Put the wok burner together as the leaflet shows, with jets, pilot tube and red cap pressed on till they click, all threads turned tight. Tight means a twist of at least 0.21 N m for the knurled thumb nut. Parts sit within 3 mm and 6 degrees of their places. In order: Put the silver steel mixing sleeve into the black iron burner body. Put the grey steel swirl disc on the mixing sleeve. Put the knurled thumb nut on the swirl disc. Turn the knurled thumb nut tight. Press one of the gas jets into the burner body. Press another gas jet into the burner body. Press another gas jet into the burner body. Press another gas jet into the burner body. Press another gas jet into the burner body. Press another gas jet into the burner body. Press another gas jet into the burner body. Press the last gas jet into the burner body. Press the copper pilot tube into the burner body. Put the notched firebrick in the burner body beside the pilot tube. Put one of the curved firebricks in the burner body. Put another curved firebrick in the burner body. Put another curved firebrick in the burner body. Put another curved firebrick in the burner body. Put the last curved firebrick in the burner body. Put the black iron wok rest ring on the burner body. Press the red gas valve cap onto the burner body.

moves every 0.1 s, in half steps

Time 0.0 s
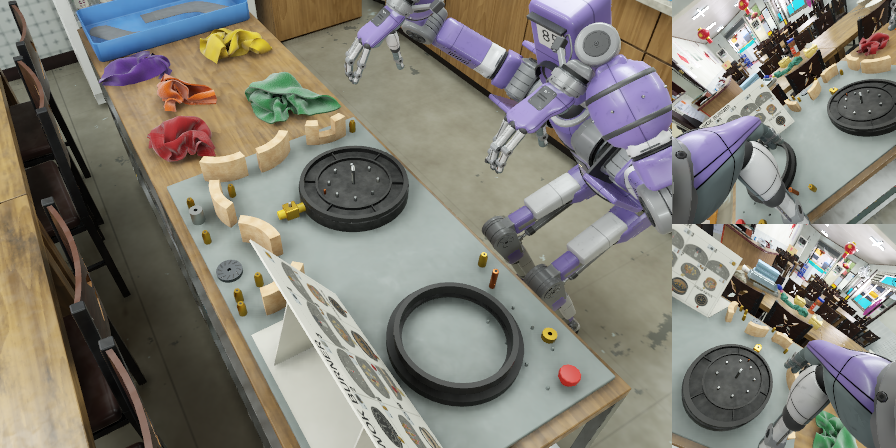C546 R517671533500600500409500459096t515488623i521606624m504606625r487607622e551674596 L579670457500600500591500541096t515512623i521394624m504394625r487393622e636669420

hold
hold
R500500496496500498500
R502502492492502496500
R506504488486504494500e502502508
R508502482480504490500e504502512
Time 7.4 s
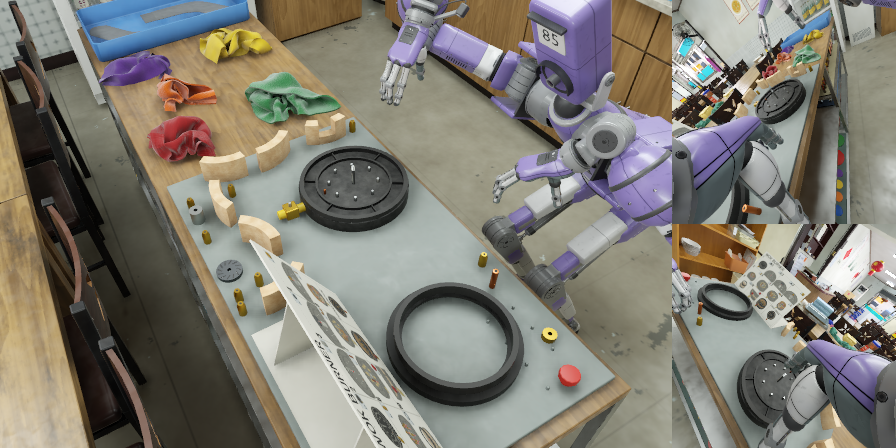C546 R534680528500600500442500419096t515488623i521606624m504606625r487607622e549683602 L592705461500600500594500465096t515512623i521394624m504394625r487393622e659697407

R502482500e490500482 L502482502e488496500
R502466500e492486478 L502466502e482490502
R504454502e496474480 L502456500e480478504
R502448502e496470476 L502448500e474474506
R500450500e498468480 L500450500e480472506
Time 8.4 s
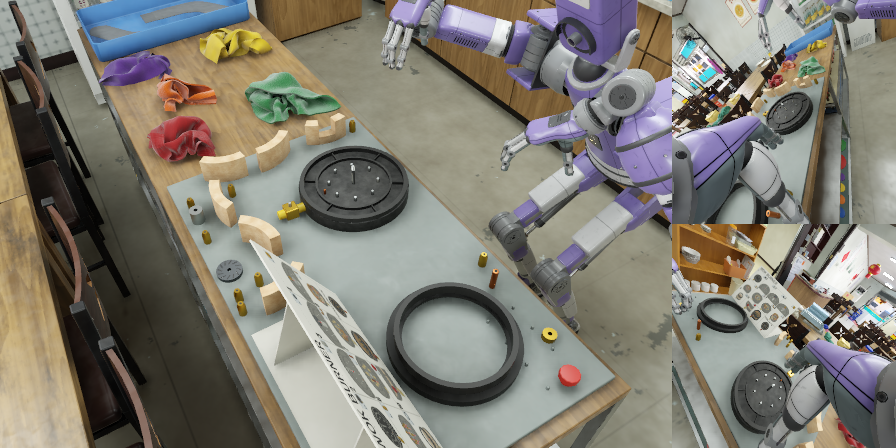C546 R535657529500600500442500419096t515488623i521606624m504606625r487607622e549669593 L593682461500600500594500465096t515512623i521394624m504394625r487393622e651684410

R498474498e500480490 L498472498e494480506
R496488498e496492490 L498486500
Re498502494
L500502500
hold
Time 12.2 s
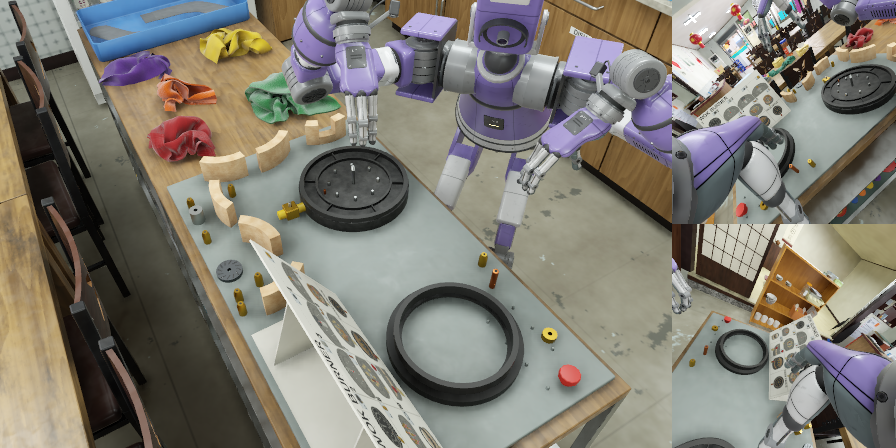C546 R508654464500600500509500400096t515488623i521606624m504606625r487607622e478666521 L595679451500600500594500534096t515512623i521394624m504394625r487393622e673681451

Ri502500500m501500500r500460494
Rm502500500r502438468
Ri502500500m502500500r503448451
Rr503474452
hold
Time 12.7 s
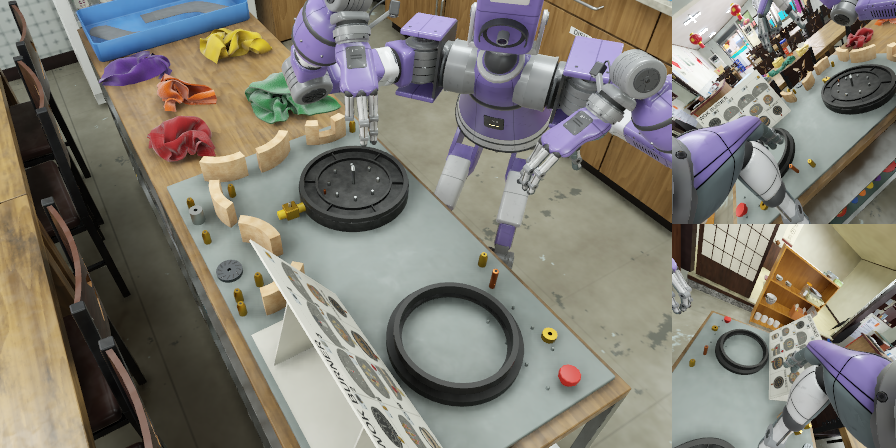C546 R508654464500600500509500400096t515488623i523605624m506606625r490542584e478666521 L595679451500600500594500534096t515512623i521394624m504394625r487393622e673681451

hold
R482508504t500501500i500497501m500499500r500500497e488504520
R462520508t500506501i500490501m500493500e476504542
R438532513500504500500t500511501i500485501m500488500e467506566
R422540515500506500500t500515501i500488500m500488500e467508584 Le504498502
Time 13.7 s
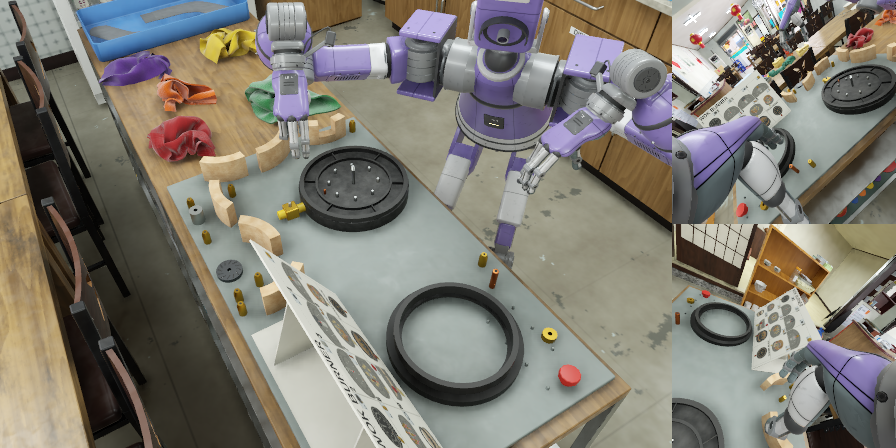C546 R477670470500600500501500400060t515509624i524583626m506583625r490540566e468674547 L595679451500600500594500534096t515512623i521394624m504394625r487393622e673681451

R402550519500508500500i500497500
R404546519498508500500t500504500e496512536
R404548519500508500500t500511499i500494499m500494499r500500499
R406548519500506502500t500501500i500499500m501500500
R406550519500506502500i500501500m500501500
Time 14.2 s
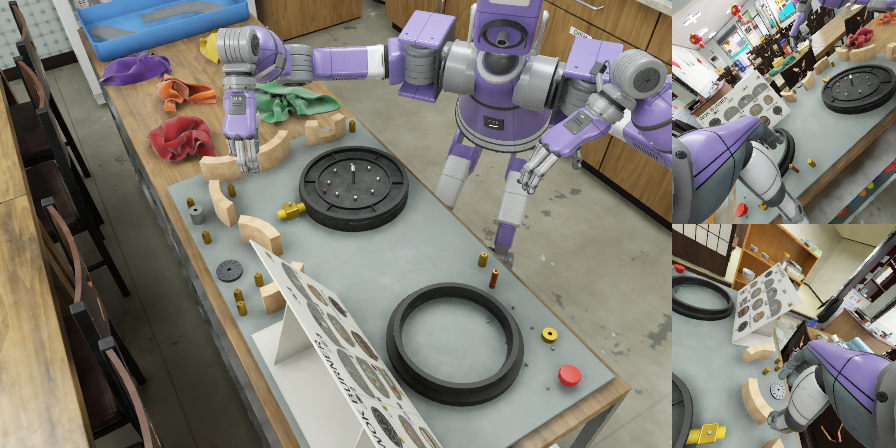C546 R447685475500600500494500400045t515518624i524577625m506577625r490540566e467679556 L595679451500600500594500534096t515512623i521394624m504394625r487393622e672681450

R406552519500508500500
R406556519500508500500r500500501
R410558517500508502500
R412562515500508502500
R418564515500508502500
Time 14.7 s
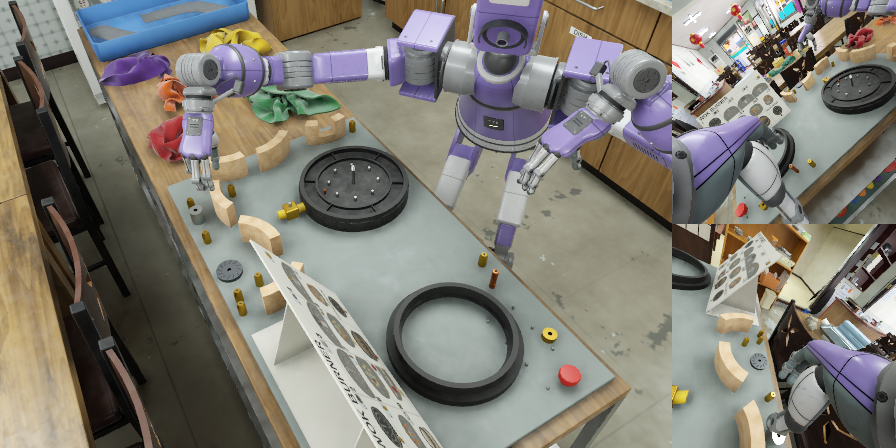C546 R422701480501600500487500401052t515513625i524580625m506580625r490540566e467682554 L595679451500600500594500534096t515512623i521394624m504394625r487393622e672681450

R426570515500508502500
R444566510500506502500
R462558506
R480542502500502500500
R490528500
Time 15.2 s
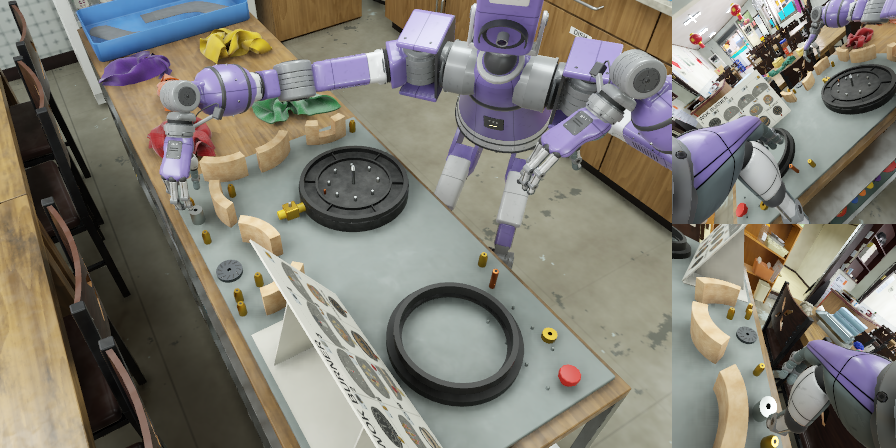C546 R408717483501600500482500402052t515513625i524580625m506580625r490540566e468685548 L595679451500600500594500534096t515512623i521394624m504394625r487393622e672681450

R496516500
R500510500
hold
hold
hold
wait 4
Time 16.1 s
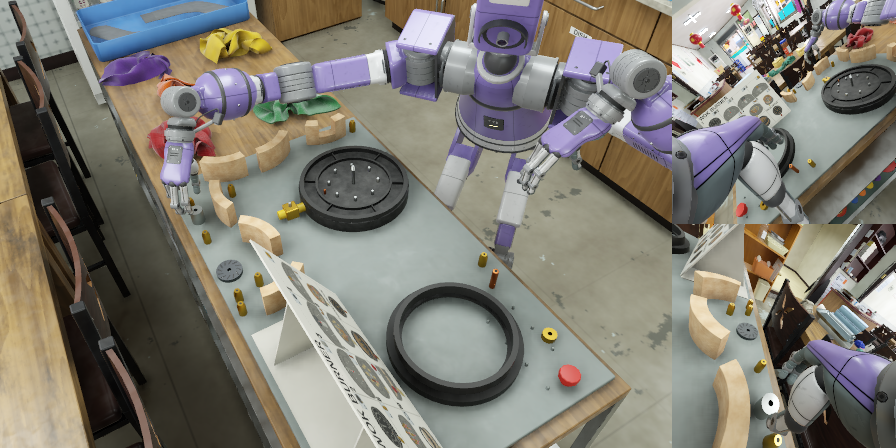C546 R408720483500600500482500402052t515513625i524580625m506580625r490540566e468686548 L595679451500600500594500534096t515512623i521394624m504394625r487393622e672681450

R500512502
R500526504500502502500
R502540504
R502544502t500503500i500497500m500497500
R500538500t500509500i500492500m500492500
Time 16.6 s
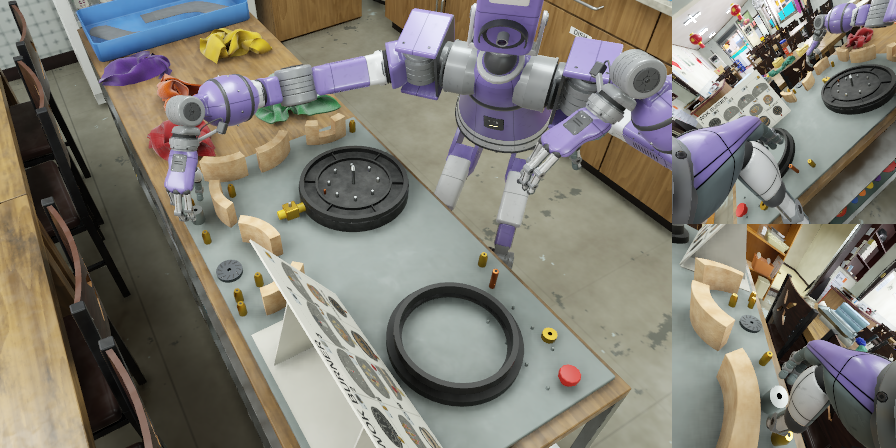C546 R408726483500600500481500402052t515513625i524580625m506580625r490540566e468690551 L595679451500600500594500534096t515512623i521394624m504394625r487393622e672681450

R500528500t500512500i500488500m500488500
R500514500t500512500i500488500m500488500
R500504500t500511500i500488500m500488500
Rt500502499i500498499m500499499r500500499
Rt501510497i499495498m500497498r500500498
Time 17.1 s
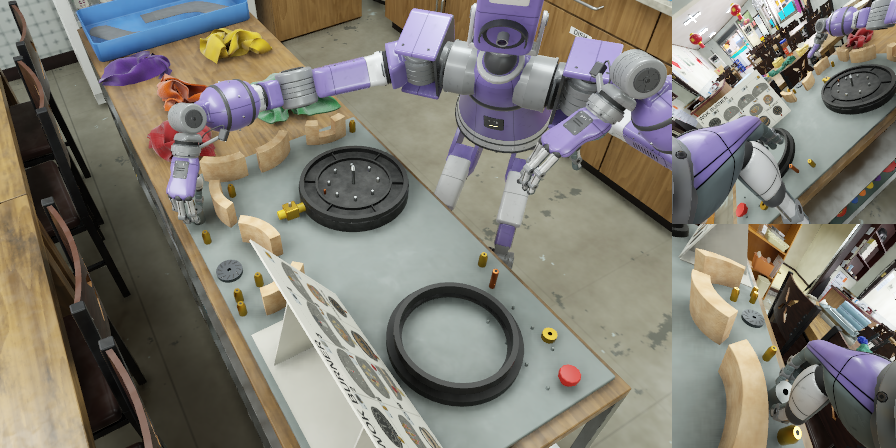C546 R408731483500600500481500402025t515526625i524566626m506565626r490540566e468692551 L595679451500600500594500534096t515512623i521394624m504394625r487393622e672681450

Rt502521493i498491497m500493496r500500497
Rt503527490i498487496m500489495r500500497
Rt503525491m500489496r500500497
Rt503525491i498485496m500488496r500500497
Rr500500497
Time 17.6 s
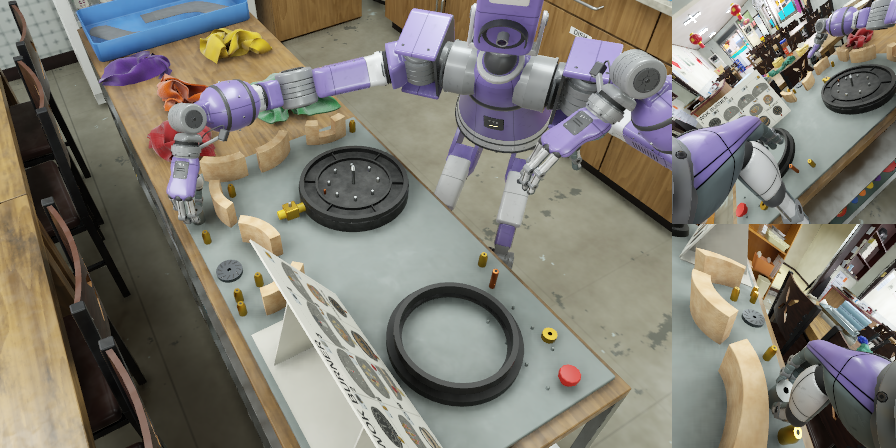C546 R408731483500600500481500402022t515529623i524567625m506565624r490540562e468692551 L595679451500600500594500534096t515512623i521394624m504394625r487393622e672681450

Rr500500497
Rr500500497
hold
Rt504525491r500501498
hold
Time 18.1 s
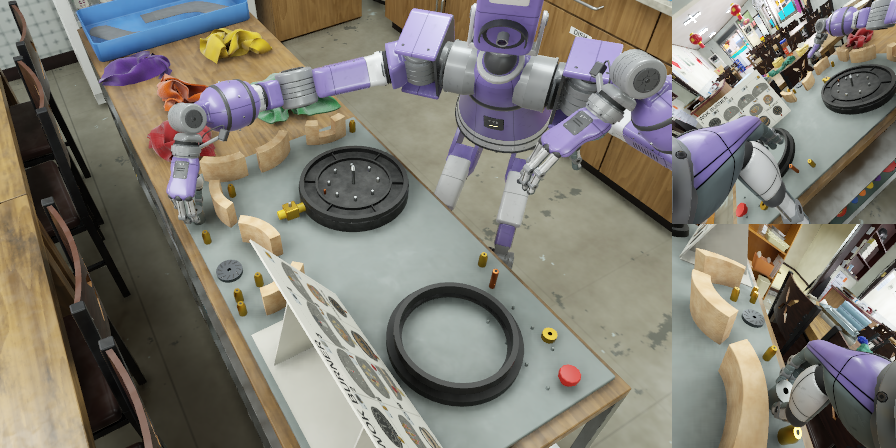C546 R408731483500600500481500402022t515528624i524566625m507565625r490541558e468692551 L595679451500600500594500534096t515512623i521394624m504394625r487393622e672681450

hold
R500480500r499501499
R500458500500498500500
R504430500500490500500
R512410502500482500500e498452480
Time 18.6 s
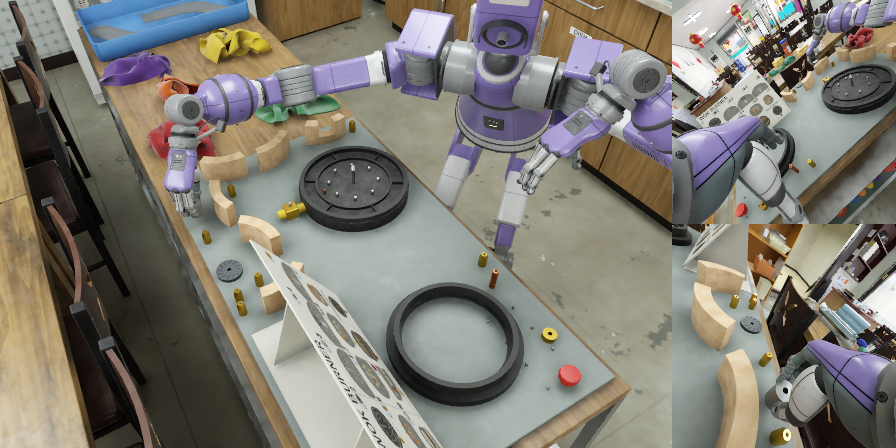C546 R408725484500600500483500402022t515528624i524566625m507565625r489542557e468688549 L595679451500600500594500534096t515512623i521394624m504394625r487393622e672681450

R528400504500474500500e498448490
R546406508500468500500
R570428515500466500500
R590454519500466500500
R600480521500466498500
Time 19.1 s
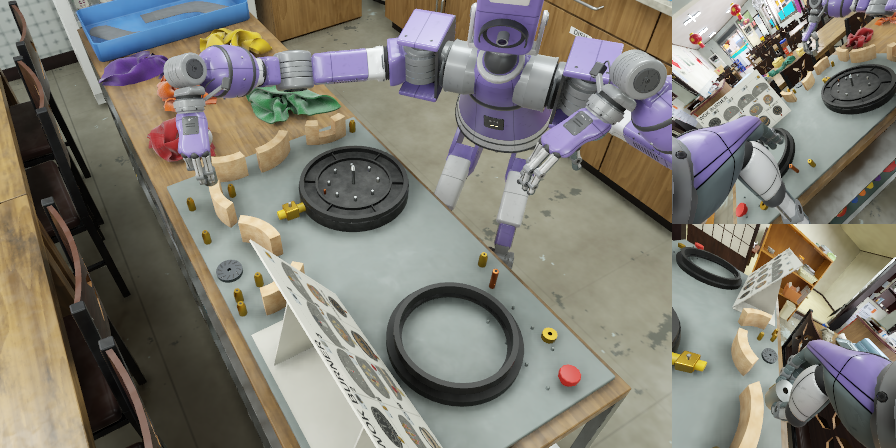C546 R420703486499600500510500401022t515528624i524566625m507565625r489542556e467682555 L595679451500600500594500534096t515512623i521394624m504394625r487393622e673681450

R606494521500464498500
R608500523500466498500
R612502523500464498500
R608500521500466496500
R608500521502466496500
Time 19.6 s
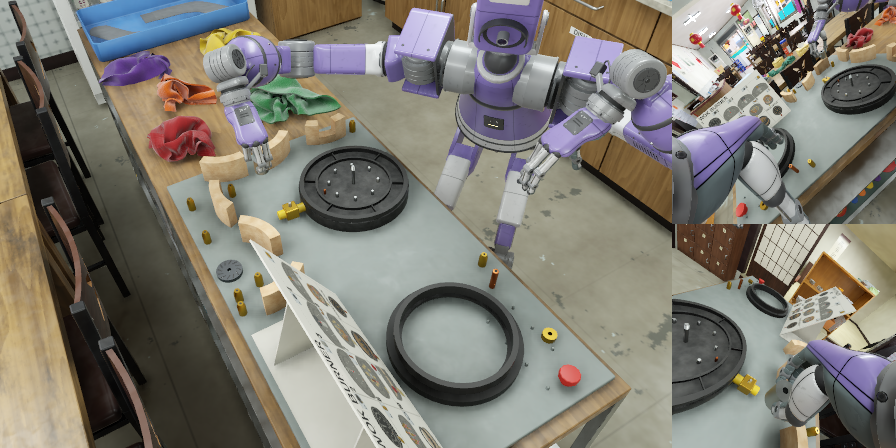C546 R449701492498600500542500409022t515528624i524566625m507565625r489542556e468684573 L595679451500600500594500534096t515512623i521394624m504394625r487393622e673681450

R608500523502466498500
R608500523500464498500
R610500521500464496500
R608500521500466496500
R608502521500466498500
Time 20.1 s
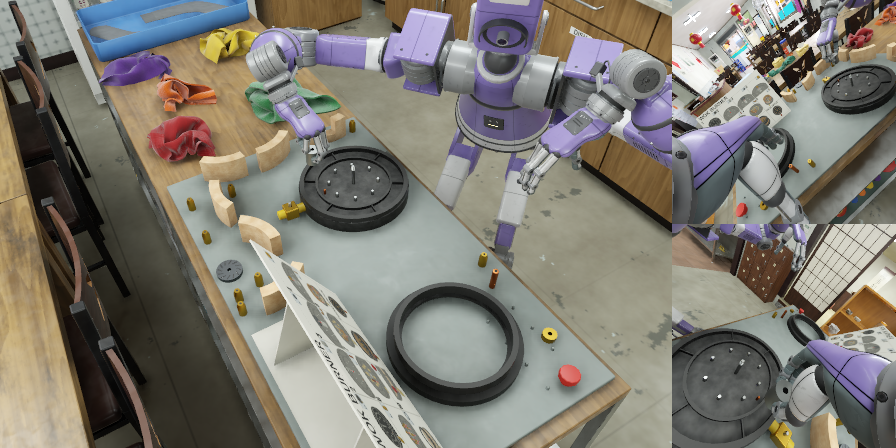C546 R481701499499600500571500430022t515528624i524566625m507565625r489542556e470680581 L595679451500600500594500534096t515512623i521394624m504394625r487393622e673681450

R602506521500468498500
R586514517500474498500
R564520511500484498500
R540524506500492498500
R518522504
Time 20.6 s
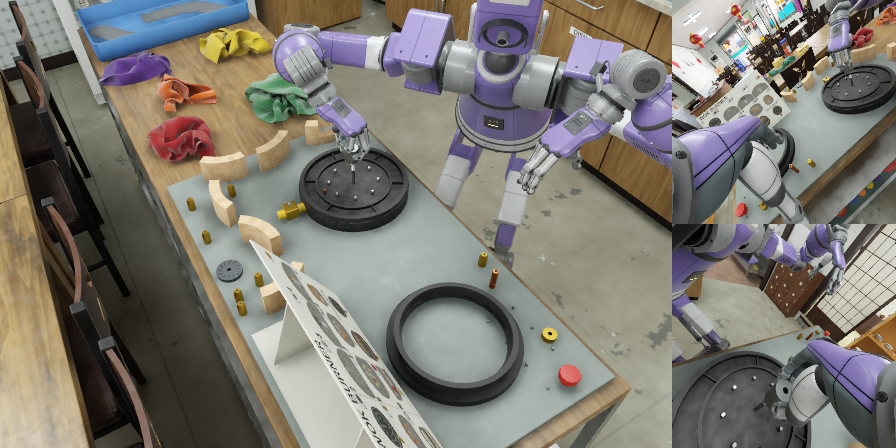C546 R501705504499600500584501445022t515528624i524566626m507565625r489542556e471680583 L595679451500600500594500534096t515512623i521394624m504394625r487393622e673681450

R506516502
R502510500
R500504500
hold
hold
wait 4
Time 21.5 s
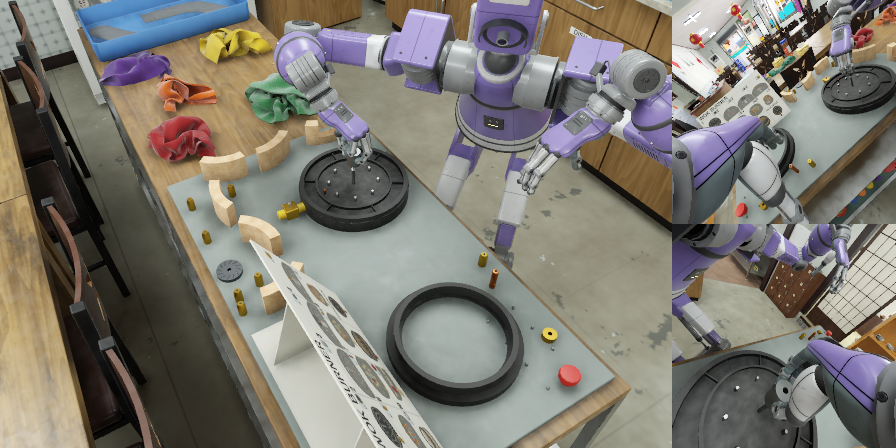C546 R502708504500600500584500445022t515528624i524566626m507565625r489542556e471679584 L595679451500600500594500534096t515512623i521394624m504394625r487393622e673681450

R498500500500500498500
R496504498500500494500
R496508498498500494500
R498508500
R500508500
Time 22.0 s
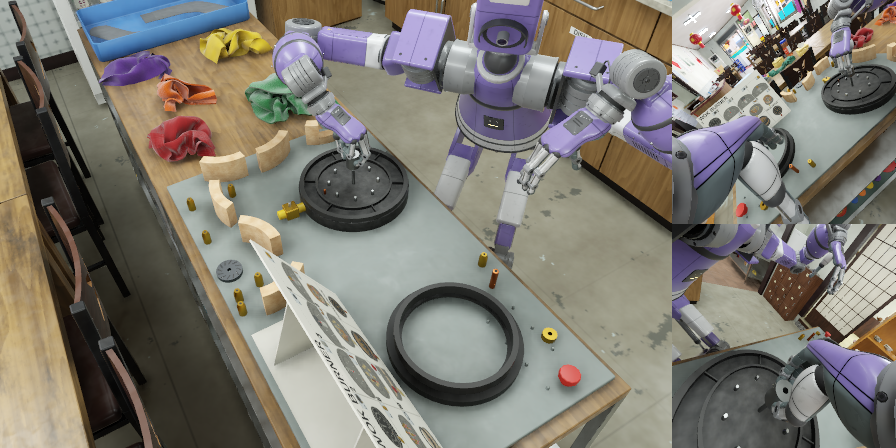C546 R501710504503600499584497445022t515528624i524566626m507565625r489542556e471678585 L595679451500600500594500534096t515512623i521394624m504394625r487393622e673681450

R500508500
R500508500
R500508500
R500510500
R500510500
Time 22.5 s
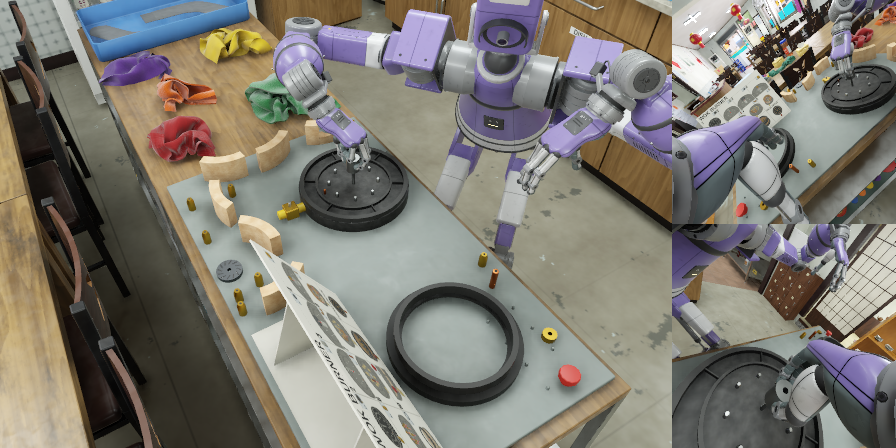C546 R501713503503600499584497445022t515528624i524566626m507565625r489542556e472678586 L595679451500600500594500534096t515512623i521394624m504394625r487393622e673681450

R500506500
hold
hold
R500514502
R500530500
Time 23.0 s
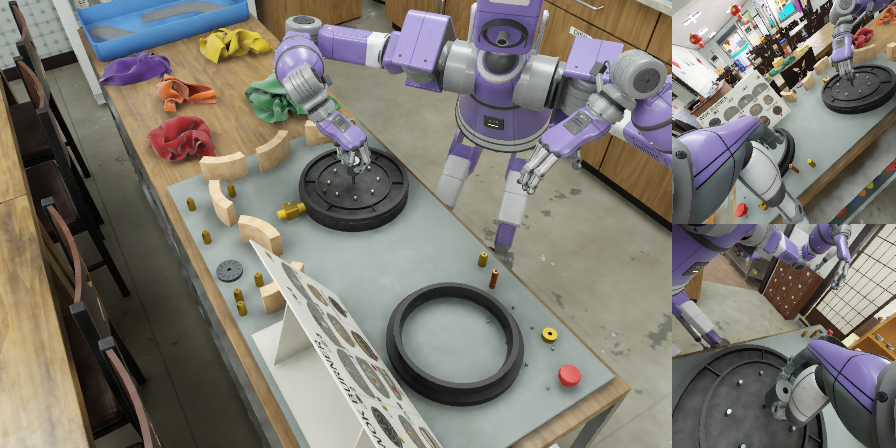C546 R501715504503600499584497445022t515528624i524566626m507565625r489542556e472678587 L595679451500600500594500534096t515512623i521394624m504394625r487393622e673681450

R500538500
R500540500
R500530500
R500520500
hold
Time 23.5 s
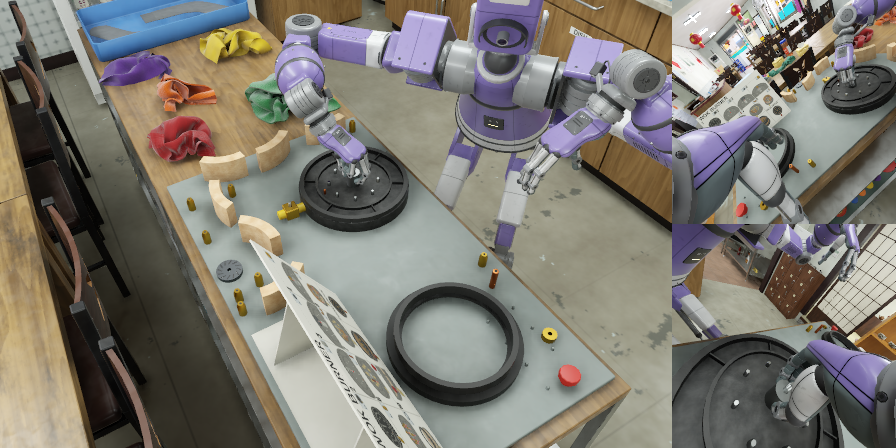C546 R501724504503600499584497445022t515528624i524566626m507565625r489542556e472678587 L595679451500600500594500534096t515512623i521394624m504394625r487393622e673681450

hold
R500500500
hold
Rt503519494i499488496m499491496r500501499
R500502500t501506499i500496499m500497499r500501500
Rt500499500i500501500m500501500r500499500
Rt500499500i499501500r500499501
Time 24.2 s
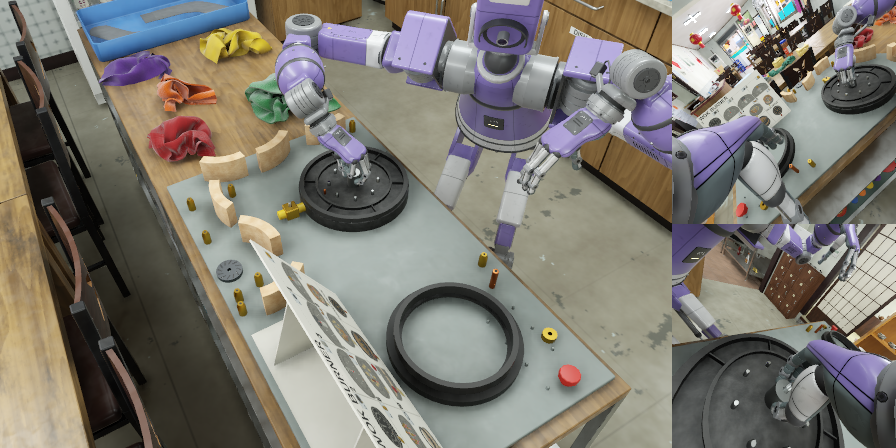C546 R501724503503600499584497445024t516527624i525567626m506565625r489543556e472678587 L595679451500600500594500534096t515512623i521394624m504394625r487393622e673681450

Rt500498500i499502500m500502500
Rt500498500i499502500m500502500
R500496500t500494500i500505500m500506500r500500501
R500480500t500491500i500508500m500509500r500499505
R498460498t500497500i500502500m500503500
